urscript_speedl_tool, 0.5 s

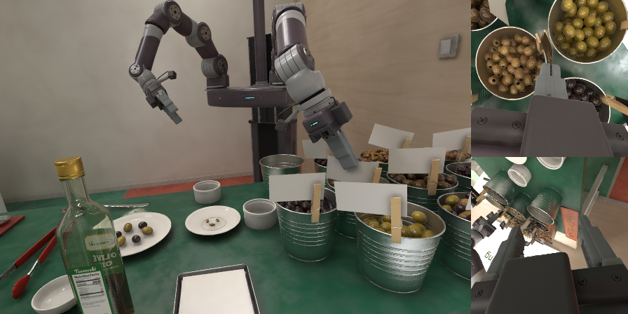R -223 106 920, 60 68 -42, -7 57 82, 72. L 221 178 504, 46 87 -18, -59 15 -79, 1. Camera 376, -2 29 96, 100 7 0

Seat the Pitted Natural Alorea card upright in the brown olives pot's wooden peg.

speedl(in_tool([0.000, 0.000, 0.000, 0.00, 0.00, 0.00]), a=5) # right
rq_move(58) # right
speedl(in_tool([0.005, -0.001, -0.008, -0.01, 0.00, 0.02]), a=5) # left
rq_move(254) # left
